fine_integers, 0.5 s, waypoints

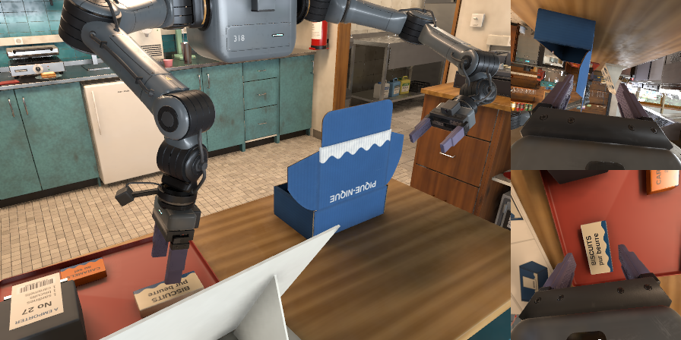R 502 -480 87, -1 -26 -97, -100 6 -1, 79. L 532 228 190, 0 -88 -47, 100 0 1, 80. Base. Camera 1086 -636 537, -78 47 -41, 53 85 -2
50156,-48031,8679,20140,-21450,2705,7925,53212,22837,19014,15639,15584,-9289,7973,0,0,0

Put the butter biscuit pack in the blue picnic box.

50025,-48106,2698,20142,-21421,2689,7925,53202,22865,19009,15640,15586,-9288,7973,3,3,0
